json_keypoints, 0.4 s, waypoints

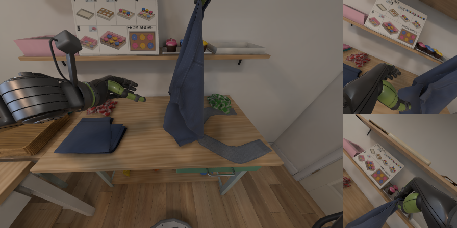R 537 -144 1446, 48 15 -86, 82 26 50, 0, tips 15 40 125, 22 51 126, 5 51 126, -12 47 122, -28 49 109. L 454 61 1219, 32 -80 -50, -93 -37 -1, 78, tips 15 0 125, 21 -93 125, 4 -93 125, -13 -94 122, -28 -95 107. Base. Head -7 40. Camera 107 -10 1407, 76 -9 -65, -12 -99 0
{"right": {"points": [479.5, -161.9, 1549.6, 529.0, -146.1, 1441.0, 545.5, -140.9, 1451.1], "thumb": [14.6, 40.1, 124.6], "index": [22.0, 51.1, 125.9], "middle": [4.6, 50.7, 126.0], "ring": [-12.4, 46.8, 122.0], "little": [-27.6, 48.7, 109.4]}, "left": {"points": [415.2, 157.9, 1278.5, 408.5, 43.3, 1218.2, 499.9, 79.7, 1219.1], "thumb": [14.5, 0.2, 124.7], "index": [21.2, -93.0, 125.4], "middle": [3.9, -93.3, 125.2], "ring": [-12.6, -93.5, 121.7], "little": [-28.1, -94.9, 106.8]}, "base": [0.0, 0.0, 0.000], "head": [-0.122, 0.700]}

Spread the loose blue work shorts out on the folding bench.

{"right": {"points": [479.0, -161.5, 1550.5, 528.4, -145.7, 1441.9, 544.9, -140.4, 1452.0], "thumb": [19.4, 74.9, 106.6], "index": [18.3, 30.3, 116.0], "middle": [5.2, 39.5, 120.5], "ring": [-12.4, 46.7, 122.0], "little": [-27.5, 48.7, 109.4]}, "left": {"points": [418.4, 147.5, 1273.9, 413.3, 33.6, 1215.0, 497.9, 66.9, 1213.4], "thumb": [14.5, -2.8, 124.7], "index": [21.2, -88.0, 125.4], "middle": [3.9, -88.3, 125.2], "ring": [-12.6, -88.6, 121.7], "little": [-27.1, -87.9, 108.8]}, "head": [-0.119, 0.700]}
